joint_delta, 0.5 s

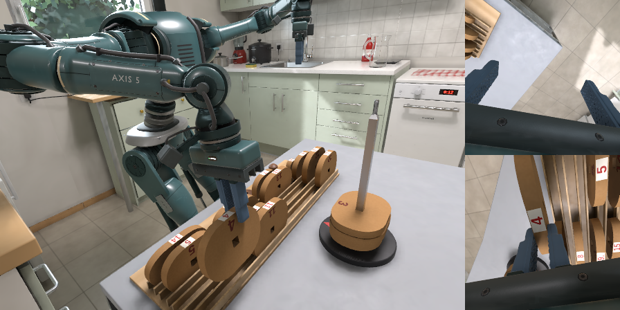R joints 98 88 -108 99 84 -73 -55, 404 -516 167, 15 -6 -99, -91 39 -16, 15. L joints 104 40 -86 97 102 -101 58, 463 176 343, 0 0 -100, 0 100 0, 110. Torso joints 410. Base. Camera 517 -852 433, -29 86 -41, 96 28 -8

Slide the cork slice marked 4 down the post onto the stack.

R520513553676304544699485 B500500500
